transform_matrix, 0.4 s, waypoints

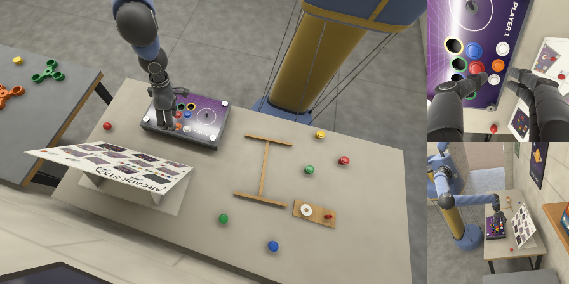R 687 -493 109, 12 4 -99, 95 30 12, 40, tips 0 -32 177, 15 30 178, -15 31 178. Base. Camera 971 -184 765, -36 -17 -92, -40 92 -1
matrix: -0.304 0.945 0.118 0.687 0.953 0.301 0.040 -0.493 0.002 0.125 -0.992 0.109; gripper: 0.040; thumb: 0.000 -0.032 0.177; index: 0.015 0.030 0.178; middle: -0.015 0.031 0.178
base: 0.000 0.000 0.000

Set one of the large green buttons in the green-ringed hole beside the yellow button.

matrix: -0.303 0.950 0.081 0.755 0.953 0.302 0.026 -0.367 0.000 0.085 -0.996 0.110; gripper: 0.041
base: 0.000 0.000 -0.001
